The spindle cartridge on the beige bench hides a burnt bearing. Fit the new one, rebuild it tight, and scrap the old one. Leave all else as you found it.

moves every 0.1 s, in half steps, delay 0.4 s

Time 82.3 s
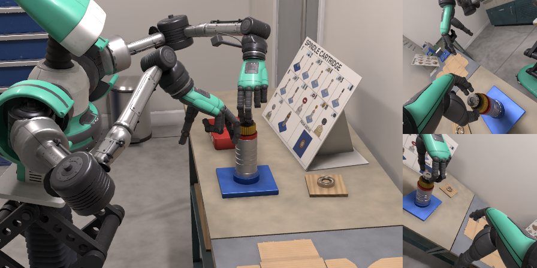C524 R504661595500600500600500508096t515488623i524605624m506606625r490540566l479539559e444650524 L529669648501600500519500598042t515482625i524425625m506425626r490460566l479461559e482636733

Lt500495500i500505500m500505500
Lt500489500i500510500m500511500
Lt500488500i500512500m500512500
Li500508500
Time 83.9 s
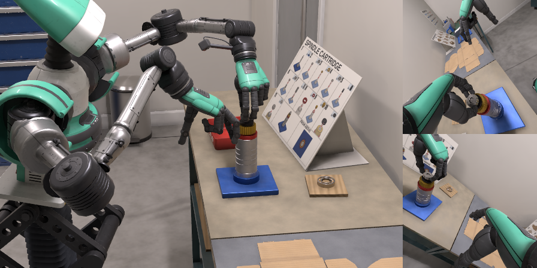C524 R504660595500600500600500508096t515488623i524605624m506606625r490540566l479539559e444650524 L529669648500600501468499595024t515472624i524433625m506432625r490460560l479460554e477634739

L502498501500390500500r499499499l500499499e518450444
L502498501500388500500
L500498503501386498500e527456408
L500498503501386498500t501482495i498509497r500498499
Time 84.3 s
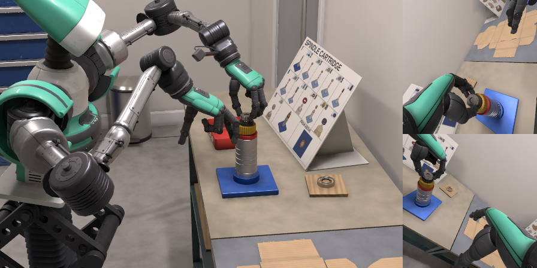C524 R504660595500600500600500508096t515488623i524605624m506606625r490540566l479539559e444650524 L529669648499600500413499549024t515472624i524433625m506433625r491459557l479459552e474625740

L500498503500386500500e523476397
L500498503499388502500e504458392
L500498503500388500500e487448388
L500496503500386500500e494476398
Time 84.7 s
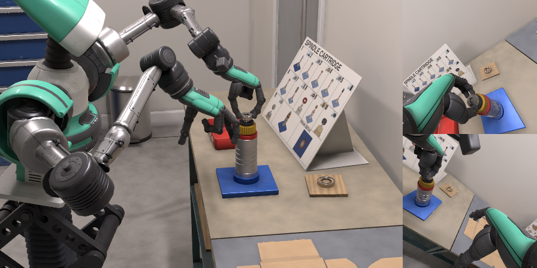C524 R504661594500600500600500508096t515488623i524605624m506606625r490540566l479539559e444650524 L529669648500600500406500467024t516473624i524434625m506434625r490458556l478458551e479616725

L500496503500386500500
L500496503499388502500e511524428
L497496503499392502500e493506427
L499494502497426500500e488496449
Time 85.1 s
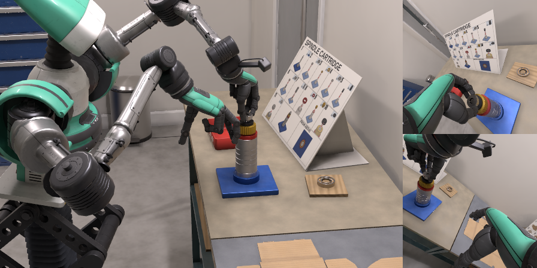C524 R504660595500600500600500508096t515488623i524605624m506606625r490540566l479539559e444650524 L529669648501600500463500407024t515474624i524435625m506434625r490457556l478458551e480607702

L499494502498470499500t504480494i499506498m500507497
hold
hold
Lt503483496i499506499m500506498
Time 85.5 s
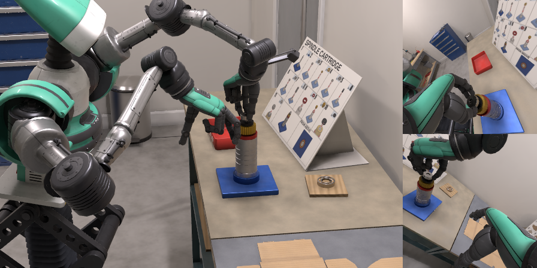C524 R504661595500600500600500508096t515488623i524605624m506606625r490540566l479539559e444650524 L529669648500600501541501409024t514474624i524435625m506434625r490457556l478458551e481610685

Lt501493498i500503499m500503499
Lt500501500i499500500m500499500
Lt500501500i500499500
Lt500501500i500498500m500498500
Lt500501500i500497500m500498500
Lt500504500i500495500m500495500
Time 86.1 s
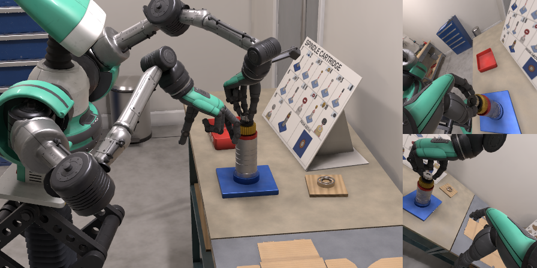C524 R504660595500600500600500508096t515488623i524605624m506606625r490540566l479539559e444650524 L529669648500600501547500412025t514474624i524434625m506434625r490457556l478458551e481610683

Lt501507500i500493500m500493500r500501502l500502504
Lt501505500r500502506l500501503
Li500496500r500502504l501503504
L500500500500504500500r500502506l501501504
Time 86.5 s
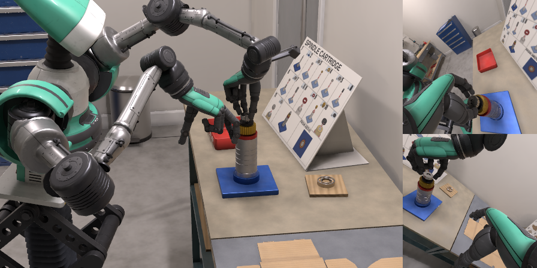C524 R504660595500600500600500508096t515488623i524605624m506606625r490540566l479539559e444650524 L529668648500600500547500412030t514477624i524433625m506432625r490457556l478458551e481609683

L500500500500538500500r500501505l501501504
L500500500500582500500e478460529
L497498500500606500500t500499500l500500502
L496498502503612500500r500500501
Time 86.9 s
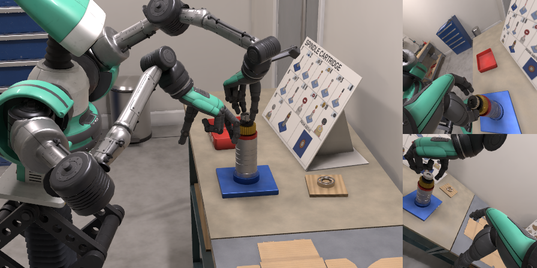C524 R504660595500600500600500508096t515488623i524605624m506606625r490540566l479539559e444650524 L529669648500600500547500412042t514482624i524426625m506425625r490459560l478460555e481609683

L499500502501612498500e488478583
L500500500500612500500
L502498501500612500500
L500498500500610500500e481506604
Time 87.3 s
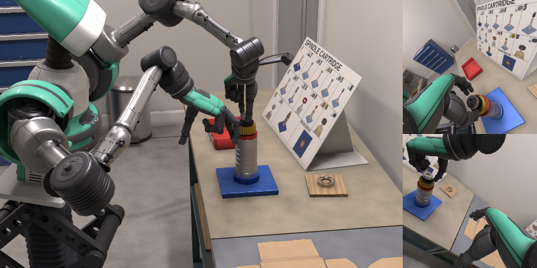C524 R504660595500600500600500508096t515488623i524605624m506606625r490540566l479539559e444650524 L529669648500600500497500400042t515482624i524425625m506425625r490460565l479461559e477603689

L497500500500610500500
L499500502500612500500e481534607
L502502501500610500500
L502502501498606499500
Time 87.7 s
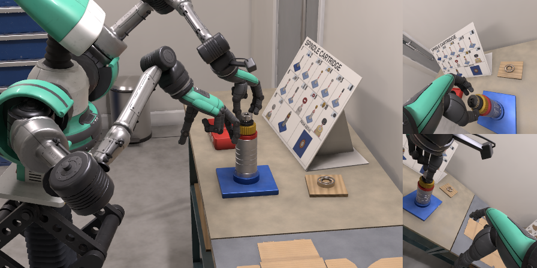C524 R504661595500600500600500508096t515488623i524605624m506606625r490540566l479539559e444650524 L529669648500600500422500437042t515482624i524425625m506425625r490460566l479461559e474600708

L502500501497602500500e496562567
L502500501499598502500
L502500501499594502500e523582529
L503502503499596502500e541606511
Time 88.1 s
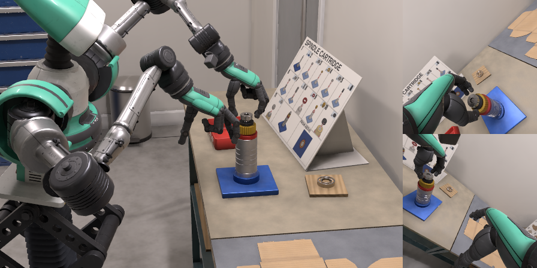C524 R504660595500600500600500508096t515488623i524605624m506606625r490540566l479539559e444650524 L529669648500600501401499516042t515482624i524425625m506425625r490460566l479461559e470607730

Re502502501 L503504505500602503500e544594487
L502504504500606503500
L500500500500600503500
L500500497499562504500
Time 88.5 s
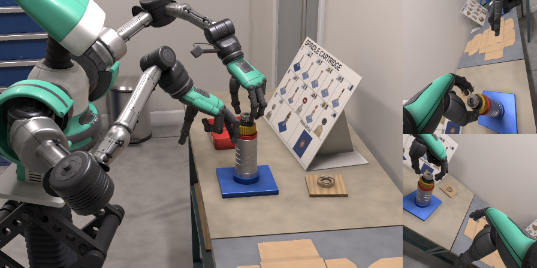C524 R504660595500600500600500508096t515488623i524605624m506606625r490540566l479539559e444650524 L528668648501600501439500579042t515481624i524425625m506425625r490460566l479461559e471621741

hold
L497500500
hold
L499500502500500500500t500497500i500502500m500503500
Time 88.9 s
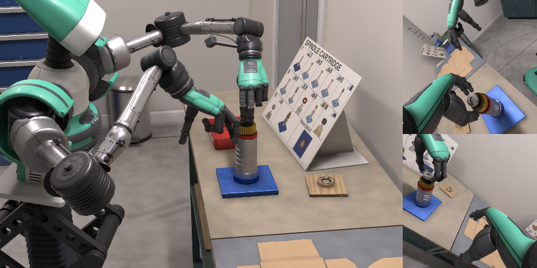C524 R504660595500600500600500508096t515488623i524605624m506606625r490540566l479539559e444650524 L529669649502600501510499599042t515481624i524425625m506425625r490460566l479461559e481635735

Lt500491500i500508500m500509500
Lt500488500i500511500m500512500
Lt500489500i500511500m500512500
Lt500500499i500498500m500500499
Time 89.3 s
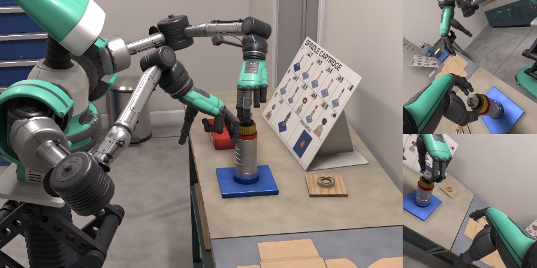C524 R504660595500600500600500508096t515488623i524605624m506606625r490540566l479539559e444650524 L529668648500600500519500598042t515481624i524425625m506425625r490460566l479461559e482636732

Lt501492497i499500499m500503497r500500499l500500499
Lt502484495i499504498m500506496r500500497l501500497
Lt502482495i499507498m500509497
L500498500500490500500t501483495i499509498m499511496r500500497l501499497
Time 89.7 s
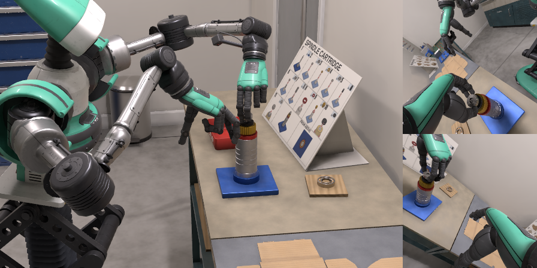C524 R504660595500600500600500508096t515488623i524605624m506606625r490540566l479539559e444650524 L529668648500600500520500598026t515474625i524433626m506433627r490460566l479461559e482636732

L500498500500448500500t501483495r500500497l501499497
L500500500500408500500t501486496i499507498m499510497e462474552
L499498502498396499500r500500497l500500498
L500498500498400499500t501483495i498508498m500510497r500500497l500500498
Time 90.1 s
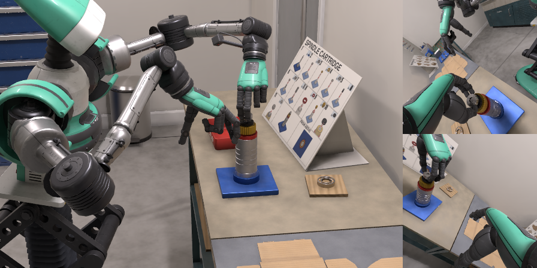C524 R504660595500600500600500508096t515488623i524605624m506606625r490540566l479539559e444650524 L529669648500600500519500598025t515472624i524432625m506432625r490460563l479461557e482636732

L500500500500402500500l500500498
L500498500500402500500r500499498l500499498e493458489
L502498501498398499500
L502500501498392499500e514452452
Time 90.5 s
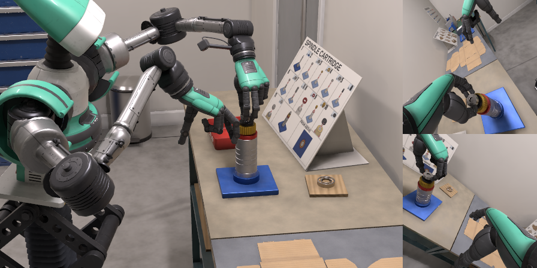C524 R504660595500600500600500508096t515488623i524605624m506606625r490540566l479539559e444650524 L529669648500600501464499593024t515472624i524433625m505432625r490460560l479460554e476632741

L502498501500388500500r499499499l500499499
L502498501500386500500e527452411
L502498501500386500500
L503498503500386500500t500482495i499508498r500498499e525474398
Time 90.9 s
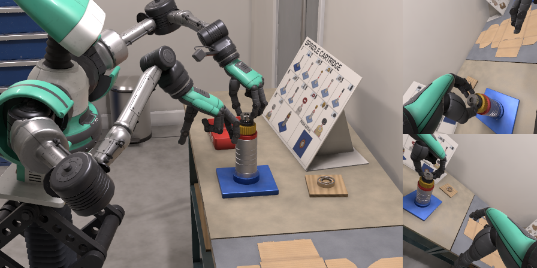C524 R504660595500600500600500508096t515488623i524605624m506606625r490540566l479539559e444650524 L529669648500600500411500545024t515472624i524433625m505433625r491459557l479459552e474624739

L500498503500388500500e510466394
L500498503500388500500e493452387
L500496503499386502500e490466393
L500496503499386502500t502480494i499506498m500506497
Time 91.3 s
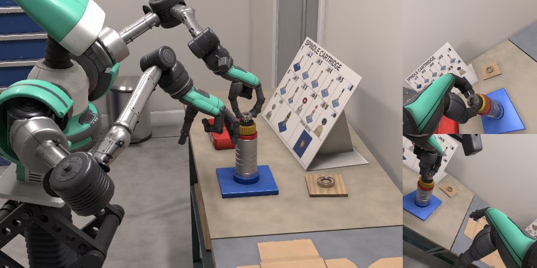C524 R504660594500600500600500508096t515488623i524605624m506606625r490540566l479539559e444650524 L529669648500600500407500463024t515473624i523433625m505434625r490458557l478459551e480614722

L500496503499388502500e512524427
L500498503499388502500e497510425
L499496502497412500500e487496437
L499494502498458499500
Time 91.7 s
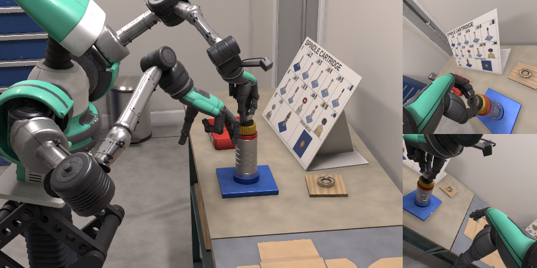C524 R504660594500600500600500508096t515488623i524605624m506606625r490540566l479539559e444650524 L529669648500600500467500406024t513474624i524434625m506435625r490457556l478458551e480607699

L499494502497488500500
hold
Lt505480494
L499496502t503490498i499503500m500504499
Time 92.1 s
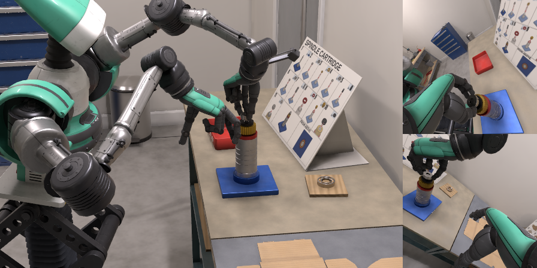C524 R504661594500600500600500508096t515488623i524605624m506606625r490540566l479539559e444650524 L529669648500600501542501409024t512473624i524435624m506434624r490457556l478458551e481609683

Lt499500500i500499500m500501500
Lt499501500m500499500
Lt500501500i500498500m500498500
Lt500501500i500498500m500497500
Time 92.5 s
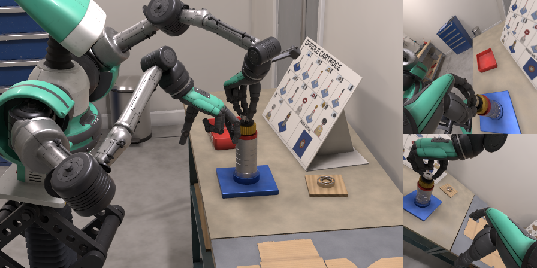C524 R504660595500600500600500508096t515488623i524605624m506606625r490540566l479539559e445650524 L529669648500600501547501412024t512473624i524434624m506434624r490457556l478458551e480609682

Lt500502500i500497500m500497500
Lt501507499i500493500m500494500r500502504l500500502
Lt502506500m500494500r500501503l500501503
Lt503504500i500496501m501495500r500502507l501502506
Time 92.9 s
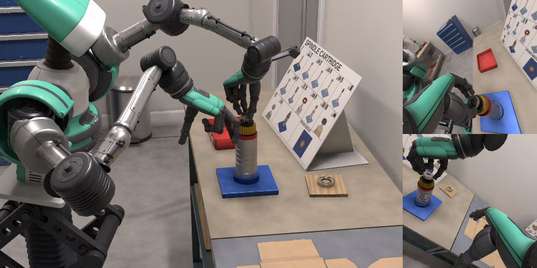C524 R504660595500600500600500508096t515488623i524605624m506606625r490540566l479539559e445650524 L529668648500600500547500412028t512476624i524433624m505433625r490457556l478458551e480609683

Lr500500504l500501503
L499500502500526500500i500499500r500500504
L499500502500570500500r500500502l500500502e481464523
L499498502501602498500i500499500r500500502
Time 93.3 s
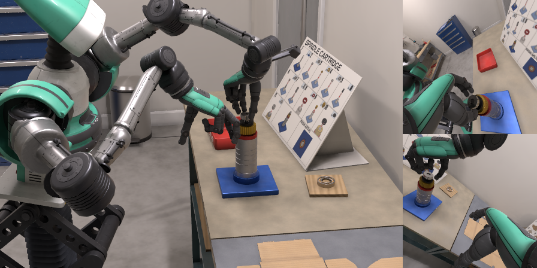C524 R504661595500600500600500508096t515488623i524605624m506606625r490540566l479539559e445650524 L529668648500600500547500412039t513481624i524427625m506427625r490458558l478459552e480609683

L499498502501612498500
L497500500503612500500r500501501l500500502e486476579
L500500500503610500500r500501501
L502498501500610500500r500501501
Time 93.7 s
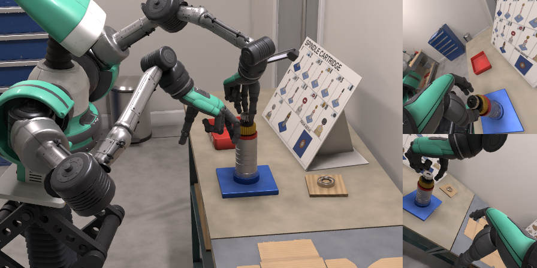C524 R504661595500600500600500508096t515488623i524605624m506606625r490540566l479539559e444650524 L529669648500600500524500403043t515482624i524425625m506425625r490459563l478460556e479606685

L500498500500612500500e481500604
L497500500500612500500r500500501l501501501
L497500500500612500500e483530608
L502502501499610502500
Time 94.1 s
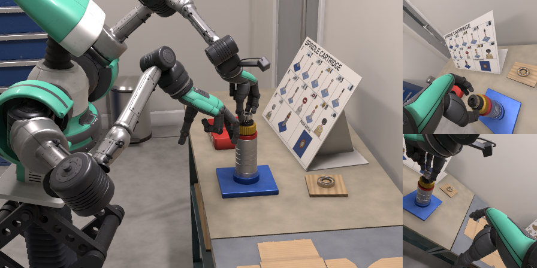C524 R504661595500600500600500508096t515488623i524605624m506606625r490540566l479539559e444650524 L529669648500600501443500418043t515482624i524424625m506425625r490459565l478460559e475600701

L502502501499608502500e488556592
L502502501499604502500
L502500501497598500500
L502500501497594500500e515576538
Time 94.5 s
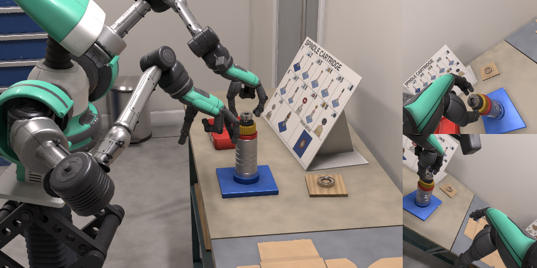C524 R504660595500600500600500508096t515488623i524605624m506606625r490540566l479539559e444650524 L529668648500600501401500489043t515482624i524424625m506425625r490460566l479461560e471603723

L502500501499596502500e534594515
L503502503500600503500e546600494
Re498496499 L505504504500604503500
L502504501500606503500
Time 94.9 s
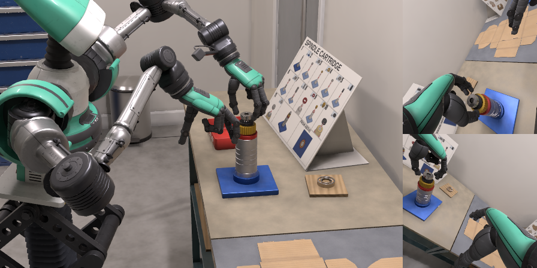C524 R504660595500600500600500508096t515488623i524605624m506606625r490540566l479539559e444650524 L529668648500600501422499563043t515482624i524424625m506425625r490460566l479461560e470615739

L498498499497576503500
hold
L497500500500506503500
hold
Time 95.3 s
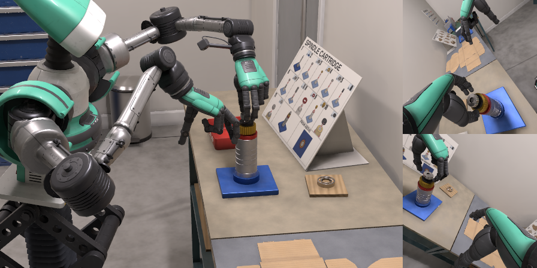C524 R504661595500600500600500508096t515488623i524605624m506606625r490540566l479539559e444650524 L529668648501600501486499599043t515482624i524424625m506425625r490460566l479461560e478633738

Lt500498500i500502500m500501500
Lt500493500i500507500m500507500
Lt500488500i500512500m500511500
Lt500489500i500512500m500511500
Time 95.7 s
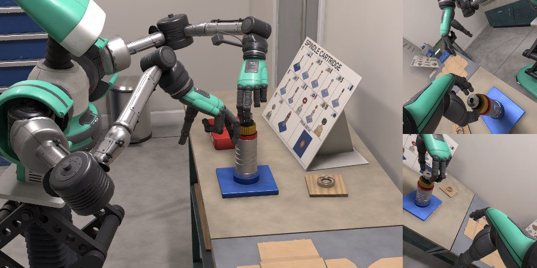C524 R504660595500600500600500508096t515488623i524605624m506606625r490540566l479539559e444650524 L529668648500600500520500598043t515482624i524424625m506425625r490460566l479461560e482636733

Lt500490500i500505500m500504500
Lt501496499i499502499m500502499r500500499l500500499
Lt501489496i498505498m499505497r500500497l500500498
Lt501486495i498507497m499507496l501500497
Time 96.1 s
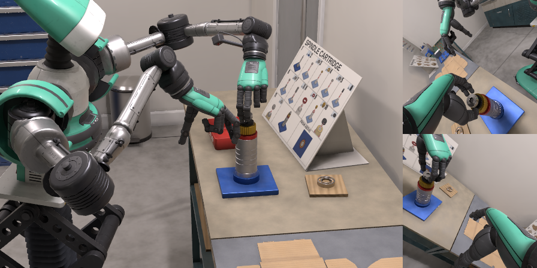C524 R504660595500600500600500508096t515488623i524605624m506606625r490540566l479539559e444650524 L529668648500600500520500598031t515476624i524431625m507430625r490460566l479461560e482636732

L500500500500496500500t501489497i499507498m500507498r500500497
L500498500500462500500t501487497i499509498m500509498r500500497l501499497
L502498501500418500500m500508498r500500497
L500498503498398499500t501486496m500509497r500500497l500500498
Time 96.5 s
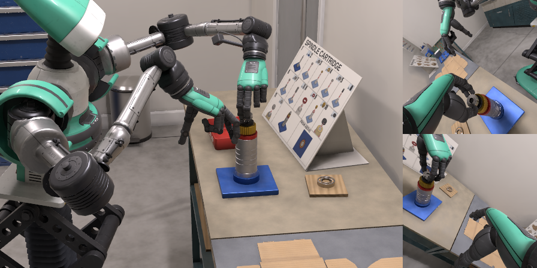C524 R504660595500600500600500508096t515488623i524605624m506606625r490540566l479539559e444650524 L529668648500600500520500598026t515473624i524433626m506432626r490460565l479461559e482636732

L500500503498398499500t501484496i499510498m500509497r500500497l500500498e464466537
L502500501500400500500t501482495i499511497m499511496l500500498
L502500501500400500500i498512497r500499497l500499498
L500500503498400499500t501481494l500499498e499454476
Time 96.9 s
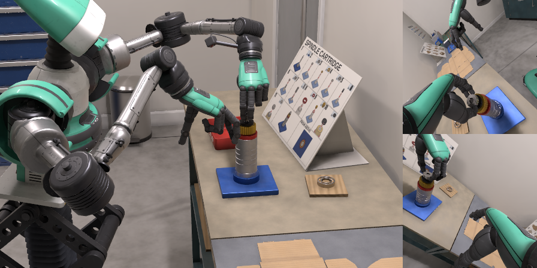C524 R504660595500600500600500508096t515488623i524605624m506606625r490540566l479539559e444650524 L529668648500600501490499599025t515473624i524434625m506433625r490460561l479460556e479634737

L500498503500394500500
L502498501500388500500
L502498501501386498500r499499499l500499499e526452415
L500498503501388498500
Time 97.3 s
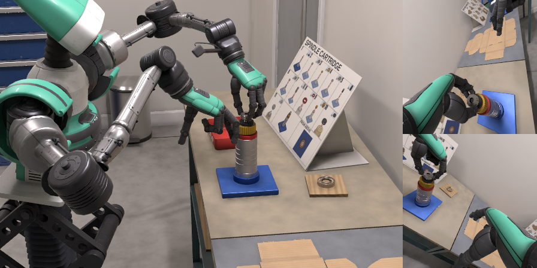C524 R504660595500600500600500508096t515488623i524605624m506606625r490540566l479539559e444649524 L529668648499600500431499572024t515472624i525434626m506433625r491460559l479460553e474627741

L500498503500388500500e524468400
L500498503500386500500m501508497r500498499e516470396
L499498504502386501500e499458389
L499496504500388500500e489460392
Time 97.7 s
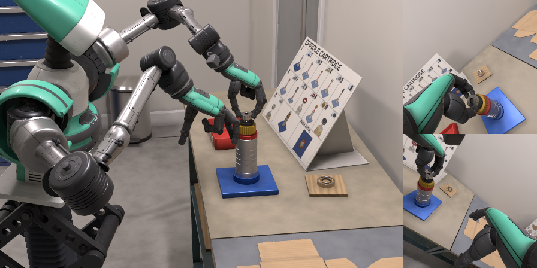C524 R504660594500600500600500508096t515488623i524605624m506606625r490540566l479539559e444650524 L529668648500600500401500489024t515473624i524434626m505434625r490459557l479459552e478616728

L500496503500388500500e497490407
L500496503499386502500
L497496503497386500500e505516426
L499496502497402500500t504479494i498509497m499508497e487498434
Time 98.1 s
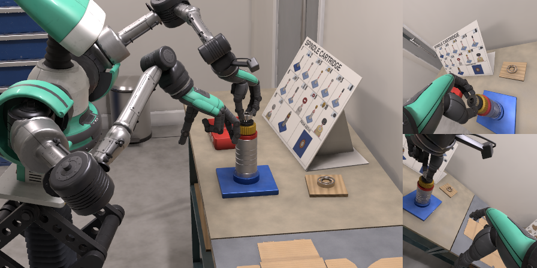C524 R504661595500600500600500508096t515488623i524605624m506606625r490540566l479539559e444650524 L529669648500600500442500418024t515474624i524435626m506435625r490457556l478458551e481609706

L497494500497444500500
hold
hold
L499494502
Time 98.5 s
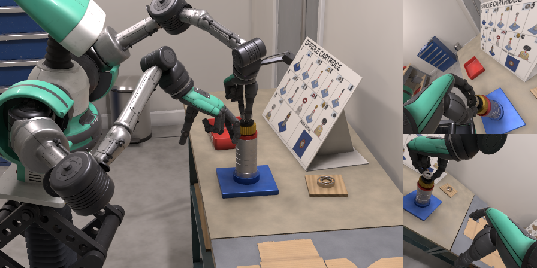C524 R504661595500600500600500508096t515488623i524605624m506606625r490540566l479539559e444650524 L529669648500600501524501403024t513474624i524436625m507435625r490457556l478458551e481609688

hold
Lt503486497i499506498m500505498
Lt501497500i500502500m500501500
Lt500501500i500499500m500499500
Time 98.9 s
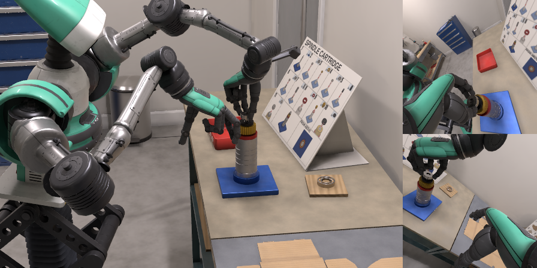C524 R504661595500600500600500508096t515488623i524605624m506606625r490540566l479539559e444650524 L529669648500600501547500412024t513474624i524436626m506434625r490457556l478458551e481610683

Lt500501500i500499500m500499500
Lt500501500i500498500m500498500
Lt500502500i500497500m500497500
Lt501506500i500492500m500493500r500501502l500501501
Lt501507500i500491500m500493500r500504503l501503503
Lt501504500r500501505l500502505
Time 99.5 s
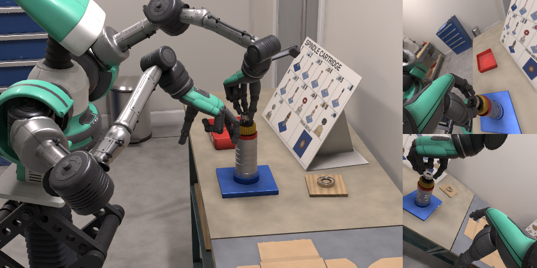C524 R504660595500600500600500508096t515488623i524605624m506606625r490540566l479539559e444650524 L529668648500600500546500411028t513476625i524434626m506433625r490457556l478458551e481609683

Lt501501500i500497500r500501504
Lr500499505l500500502
Lr500501505l501500502
L500500500500514500500m501500500e493490499
